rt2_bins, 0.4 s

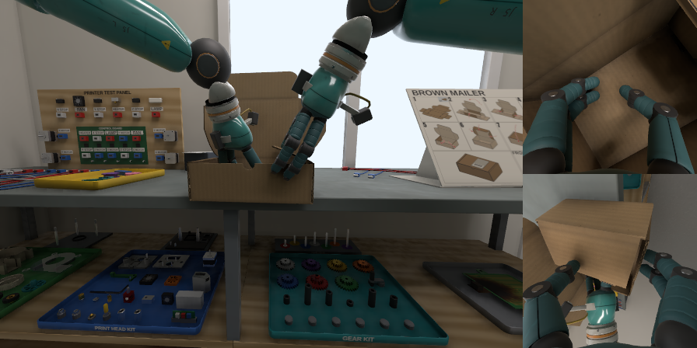R 546 -28 883, 40 44 -81, -91 11 -39, 88, tips 0 -53 146, 12 53 146, -12 51 147. L 619 52 823, 43 -21 -88, -62 -78 -12, 28, tips 0 22 145, 12 -23 146, -12 -22 147. Base. Head 2 8. Camera 178 3 898, 99 3 -14, 3 -100 0

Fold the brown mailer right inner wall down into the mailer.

0 133 127 115 105 204 118 81 128 128 128 128 127 129 128 128 128 128 128 128 128 128 128 175 128 129 128 128 128 128 128 128 128 128 128 128 128 128
